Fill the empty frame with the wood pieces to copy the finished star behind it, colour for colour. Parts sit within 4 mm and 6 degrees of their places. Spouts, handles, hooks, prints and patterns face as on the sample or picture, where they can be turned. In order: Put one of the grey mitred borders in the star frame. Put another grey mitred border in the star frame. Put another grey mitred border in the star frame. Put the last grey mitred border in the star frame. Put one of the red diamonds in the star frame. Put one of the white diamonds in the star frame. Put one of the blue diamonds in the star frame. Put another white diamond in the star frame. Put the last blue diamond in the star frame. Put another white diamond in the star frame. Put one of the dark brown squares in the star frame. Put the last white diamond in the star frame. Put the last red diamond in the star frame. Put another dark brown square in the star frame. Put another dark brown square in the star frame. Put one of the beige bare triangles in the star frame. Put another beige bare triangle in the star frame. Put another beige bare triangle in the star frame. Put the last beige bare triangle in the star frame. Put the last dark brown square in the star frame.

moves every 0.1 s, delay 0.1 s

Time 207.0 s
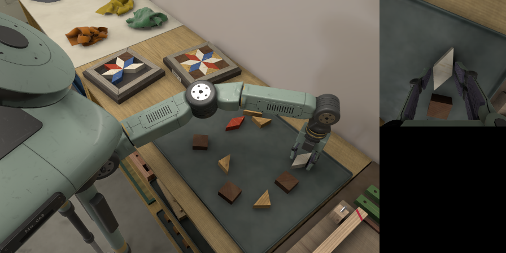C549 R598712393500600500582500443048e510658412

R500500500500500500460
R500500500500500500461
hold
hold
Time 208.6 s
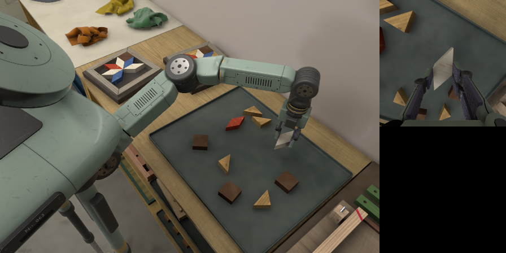C549 R579696406500600501590500456038e495646428

R453500530500490501500e456499537
R453500530500490501500e457507535
R455500530499490501500
R453500531499490501500
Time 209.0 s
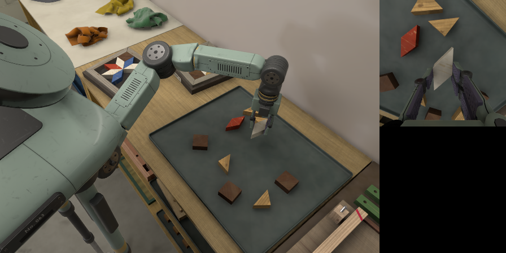C549 R559696419500600501595500469038e476645444

R454500530500490501500
R454500530500490501500
R454500531500490501500
R454500531499490501500
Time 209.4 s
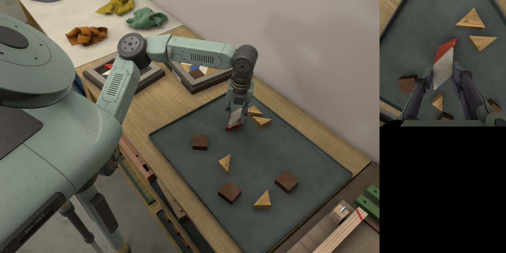C549 R539696432500600501599500484038e455643454

R454500530499490500500e451503509
R454500530500490500500
R454500530500490501500
R455500530500490501500
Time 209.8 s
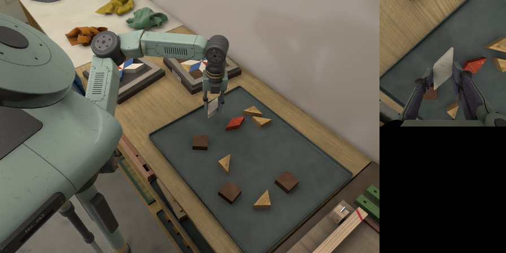C549 R519696445501600500600499499038e433644458

R454500530500490501500
R454500530500490501500
R455500529500491501500e458506493
R455499530500490500500
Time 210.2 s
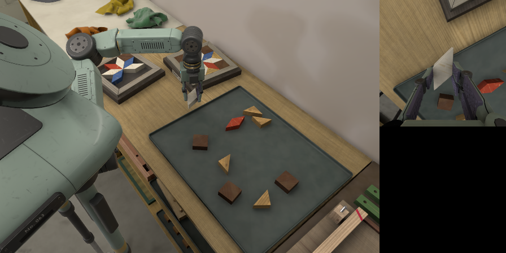C549 R500695458500600500599500513038e412644456

R454499530500490500500
R454500530500490501500
R455500530500490501500
R455500530500490501500
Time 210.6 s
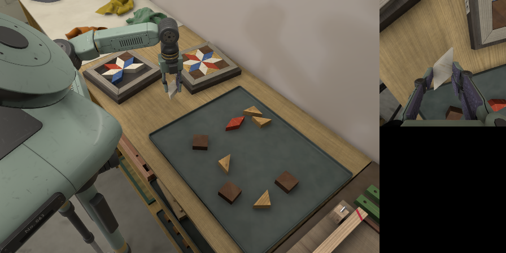C549 R480695471500600500596500528038e395647451

R454500531501490500500
R454500530501490500500e473507486
R454500530500490501500e477502485
R454500530500490501500e481497484
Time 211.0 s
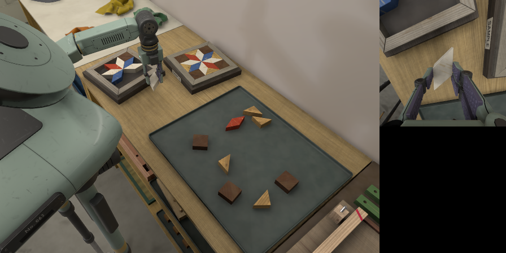C549 R460695484500600500591500542038e382649445

R454500530501490500500
R455501530501491500500
R456504529500491501500
R463507525500492501500
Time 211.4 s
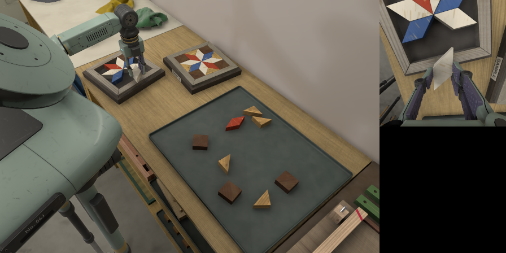C549 R441696497500600500584500554038e374649439

R471510519501494500500
R482512511501496500500
R491512506
R498507502500499501500
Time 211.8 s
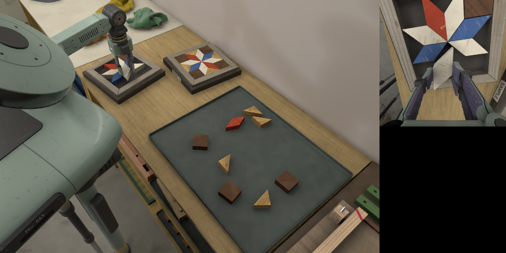C549 R430699504500600500579500561038e371652437

hold
hold
hold
R500501499500502500500
R500501499500504500500
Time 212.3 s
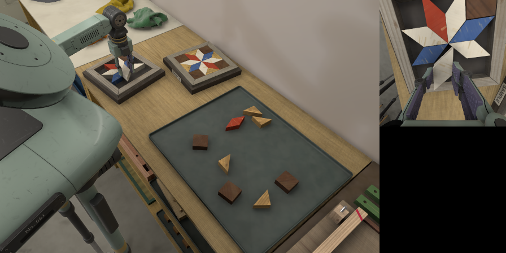C549 R430701504499600500579501562038e371653437

R500502499
R500503499
R500505500
R500507501500499500500
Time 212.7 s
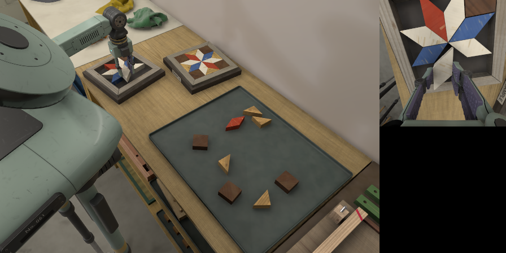C549 R430702504499600500581501559038e370653437

R500511501500495500500
R499513502500490500500
R499511502500489500500
R499508502500491500500
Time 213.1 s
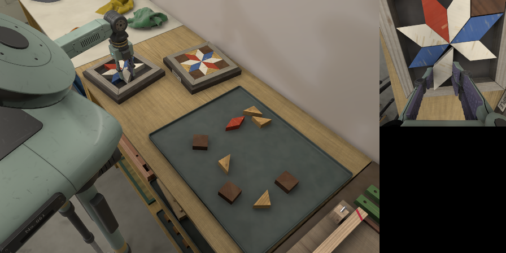C549 R429707504499600500576501565038e370655438

R500504501501495500500
R500502501
R500501500
hold
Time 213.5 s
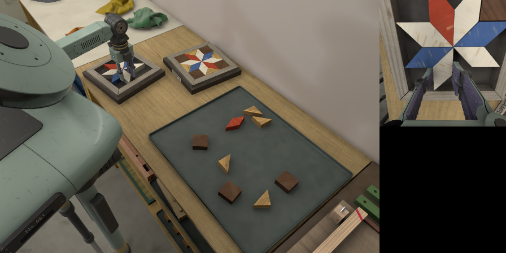C549 R429709505499600501570500571038e370655438

hold
R500501500500500500510
R500501500500500500506
hold
hold
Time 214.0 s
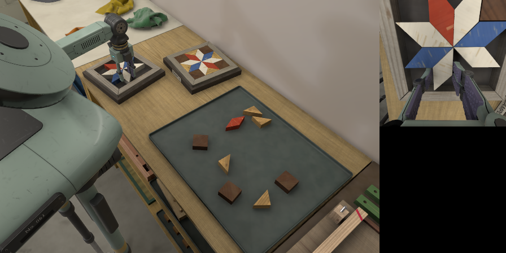C549 R429709505499600500570500571044e370656438

hold
hold
R500491500
R502483498500501500507
R515480491500505500500
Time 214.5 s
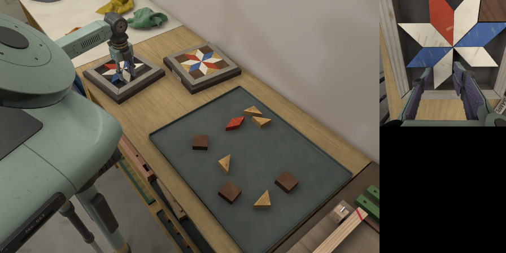C549 R429707505499600500570500571044e370655438

R530482484500509500500
R540488478499513500500
R545493474499515500500
R546498474500515500500e515500513
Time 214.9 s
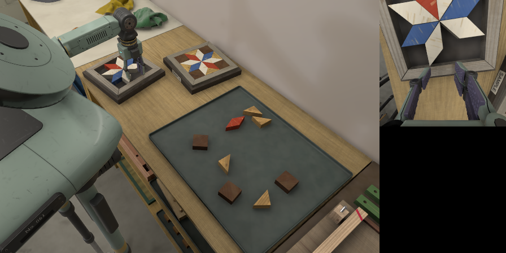C549 R443700497499600500580501560051e373651439

R547500474500515499500
R546501474499515499500
R546500474499515500500
R547500473500516500500
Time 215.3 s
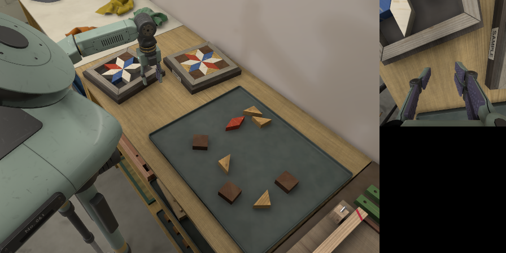C549 R462700486499600500592501540051e381650445

R547500473500516500500
R546500474500515500500
R546500474500515499500
R547501473499516499500
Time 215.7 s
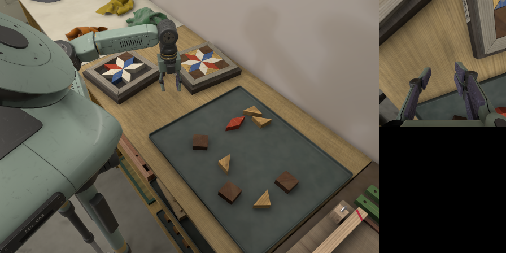C549 R483700474499600501598501517051e394648452

R546500474499515499500e538502514
R546500474500515500500e541502512
R545500474500515500500
R547500473500516499500
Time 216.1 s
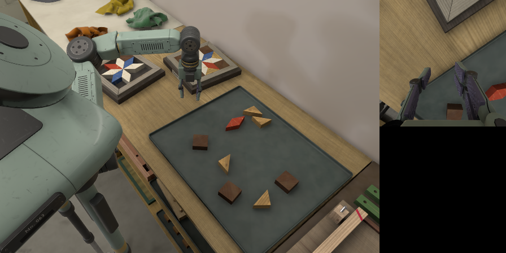C549 R503700463499600500600501494051e411648458

R547501474500516499500
R546501474500515499500
R545501474500515500500
R545501474500515500500
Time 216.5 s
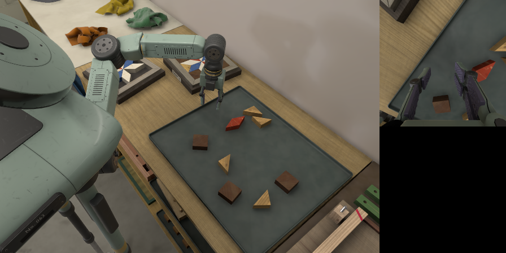C549 R522700451499600500596501472051e431648459

R545503475500515499500
R538505478500512499500
R529507483500510499500
R520508489500507499500
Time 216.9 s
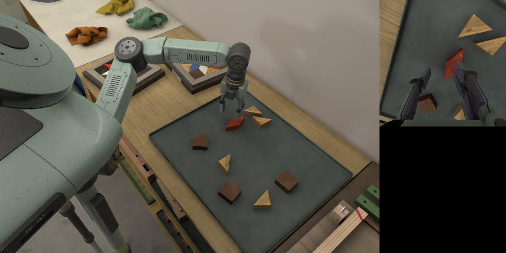C549 R540702441499600500588501453051e451649457

R511509495500503499500
R504506498
hold
R500500500500500500500
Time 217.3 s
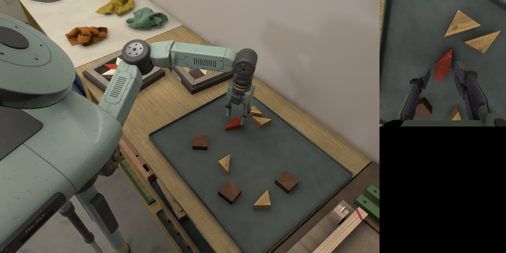C549 R544705439500600500586500449051e456651456

hold
R500501500
R500505500
R500509500
R500512500
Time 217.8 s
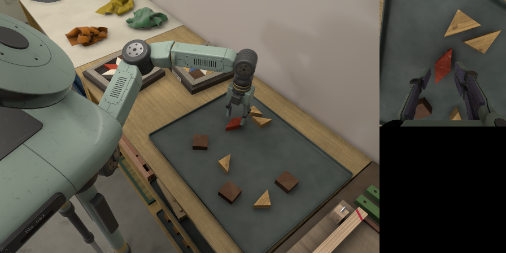C549 R544705439500600500586500449051e457652456

R500512500
R500509500
R500504500
R500501500
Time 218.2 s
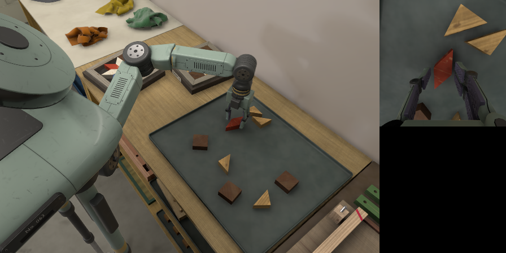C549 R544710439499600500586501449051e456654457

R500500500500501500460
R500500500500501500460
R500500500500500500460
R500500500500500500460
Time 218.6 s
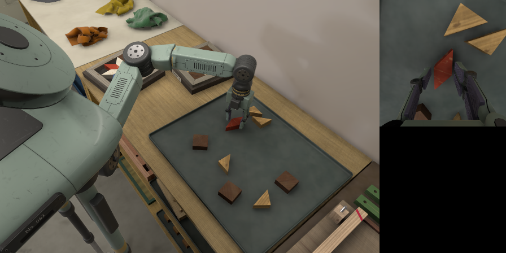C549 R544711439499600500585501448047e456654457

R500500500500500500461
hold
hold
hold
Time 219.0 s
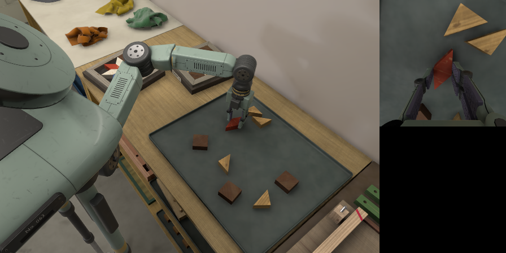C549 R544711439499600500586501448039e456654457

hold
hold
R500491500
R498481501e499495499
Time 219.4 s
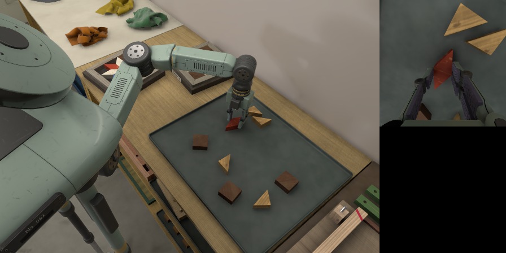C549 R544711439499600500586501448038e456654457

R492470505500502500500
R483466511500504500500
R471472520500508500500
R461483527500511500500
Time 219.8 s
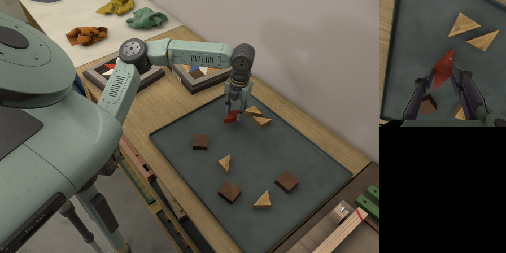C549 R541699441500600500584500446038e453650457

R455491531500512500500
R455496530500512501500
R454499531500512501500
R454500531500512501500
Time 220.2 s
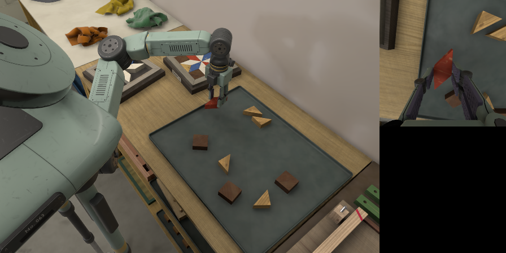C549 R523694453500600500574500432038e434649460

R454500531500512501500
R455500530500512501500
R454500531500512501500e459499492
R454500531500512500500e460498490
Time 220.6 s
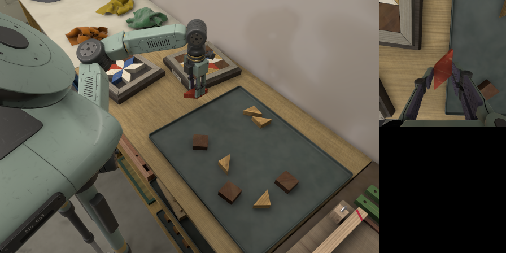C549 R503694467500600500560500420038e415653460

R454499531500512500500e463502490
R455500530500512501500e468506491
R455500531500512501500e470494486
R455500531500512500500e471494485
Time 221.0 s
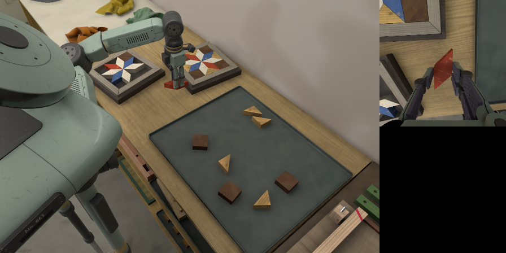C549 R483694480500600500545500411038e399654456

R454499531500512500500
R455500531500512500500
R455500531501512501500e480498488
R454500531501513501500e482493487
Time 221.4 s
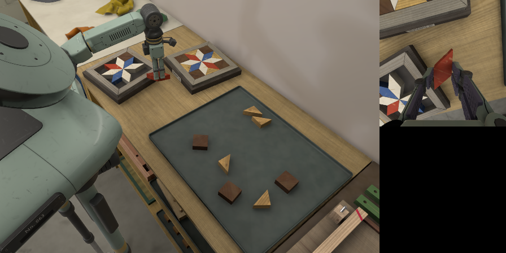C549 R464694493500600499528499404038e388654450

R455501530501512501500e485498490
R458504529500511500500e489504494
R463508525500510500500e491507496
R470510520501508500500e492508497
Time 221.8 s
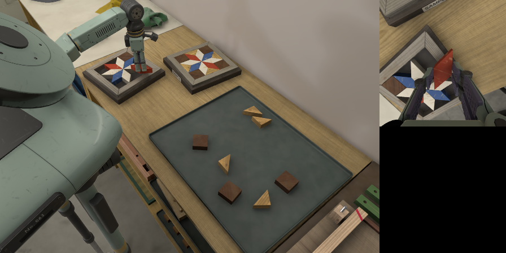C549 R445695507500600500511500401038e381654446

R482511512501505501500e495508499
R491511506500503501500
R498507502
hold
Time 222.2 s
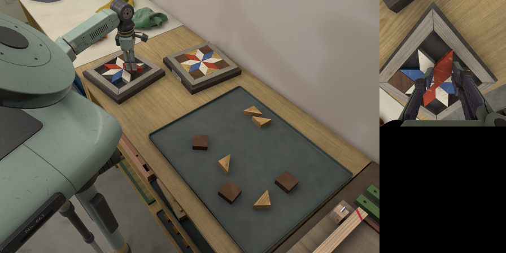C549 R436699513500600500502500400038e379657446

R500500500
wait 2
R500501500
R500503500
R500505500
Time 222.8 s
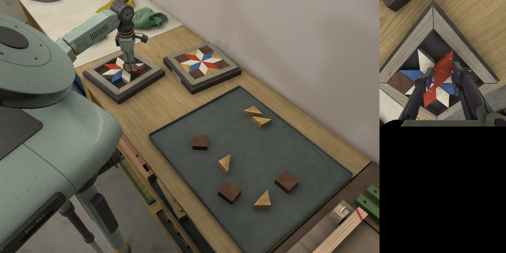C549 R436700513499600500502500400038e379657446

R500506499
R499508499
R499509500
R500509500
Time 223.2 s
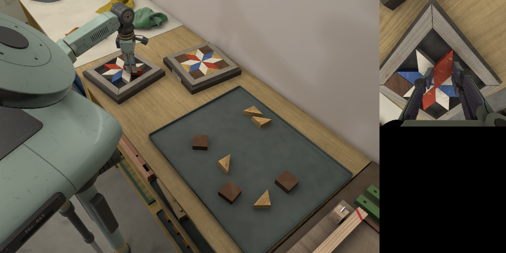C549 R435703513499600500502500400038e378659446

R500506500
R500504500
R500503500
hold
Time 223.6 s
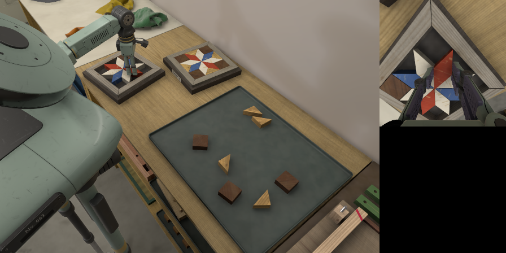C549 R435706513499600500502500400038e377660446

hold
R500500500500501500510
R500500500500501500506
hold
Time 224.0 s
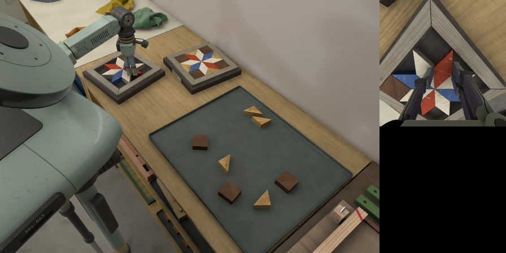C549 R435706513499600500501500400040e377660446

hold
hold
hold
R503492497
R507486491500500500523
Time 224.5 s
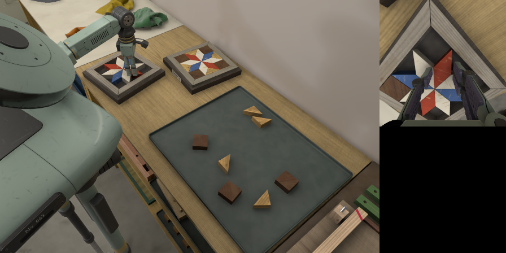C549 R435706513499600500501500400044e377660446

R517485478
R527489465500501500500
R533493458
R535496455500501500500
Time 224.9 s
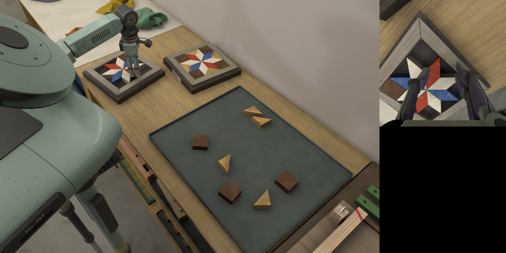C549 R442701504499600500500500400059e377657444

R535499455
R536500453499502499500
R535500454
R534501455
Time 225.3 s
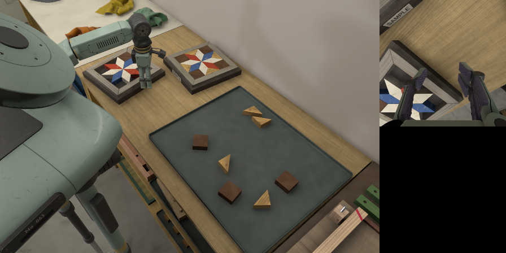C549 R457700484499600501499501400067e378654444

R535501455499501500500
R535500455499502500500
R535500455
R536500454499502499500
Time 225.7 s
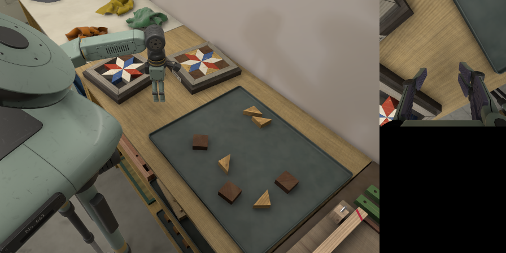C549 R472700465499600501497501400067e384650447

R535500454
R535500454e534491512
R535500454500501500500e541503518
R535501455499502500500e545504517
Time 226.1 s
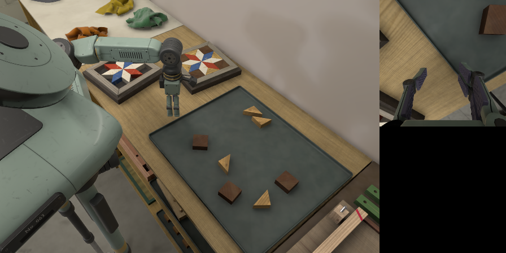C549 R487700445499600501495501400067e397645452

R535502456499502499500e546500513
R534503456e552505512
R530505462e547508510
R524507469499501500500
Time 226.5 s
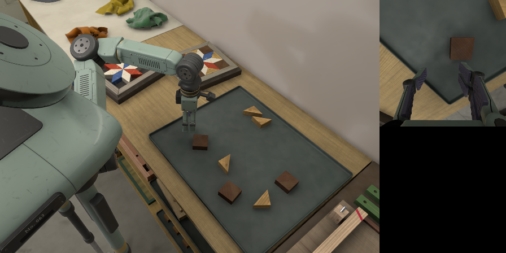C549 R501701426499600501493501400067e418647458

R516509480
R509510489
R503506496
hold
